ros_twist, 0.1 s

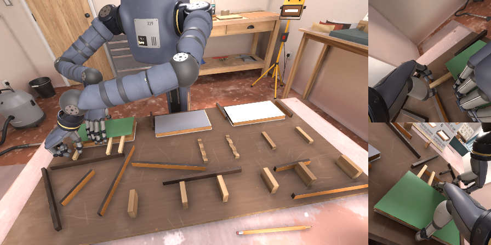R 464 -44 34, 0 0 -100, 85 52 0, 96, tips 15 -25 116, 21 118 117, 4 119 118, -12 119 114, -29 116 93. L 615 -51 60, 0 0 -100, -52 86 1, 24, tips 15 -27 125, 23 -66 125, 6 -66 125, -10 -40 66, -22 -39 59. Base. Camera 809 489 482, -70 -35 -63, -40 91 -6

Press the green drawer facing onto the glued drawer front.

right_twist: {linear: {x: 0.000, y: 0.000, z: 0.000}, angular: {x: 0.00, y: 0.00, z: 0.00}}
right_gripper: {position: 0.096}
right_thumb: {thumb_x: 0.000, thumb_y: 0.000, thumb_z: 0.000}
right_index: {index_x: 0.000, index_y: 0.000, index_z: 0.000}
right_middle: {middle_x: 0.000, middle_y: 0.000, middle_z: 0.000}
right_ring: {ring_x: 0.000, ring_y: 0.000, ring_z: 0.000}
right_little: {little_x: 0.000, little_y: 0.000, little_z: 0.000}
left_twist: {linear: {x: 0.000, y: 0.000, z: 0.000}, angular: {x: 0.00, y: 0.00, z: 0.00}}
left_gripper: {position: 0.024}
left_thumb: {thumb_x: 0.000, thumb_y: 0.000, thumb_z: 0.000}
left_index: {index_x: 0.000, index_y: 0.000, index_z: 0.000}
left_middle: {middle_x: 0.000, middle_y: 0.000, middle_z: 0.000}
left_ring: {ring_x: 0.000, ring_y: 0.000, ring_z: 0.000}
left_little: {little_x: 0.000, little_y: 0.000, little_z: 0.000}
cmd_vel: {linear: {x: 0.000, y: 0.000}, angular: {z: 0.00}}
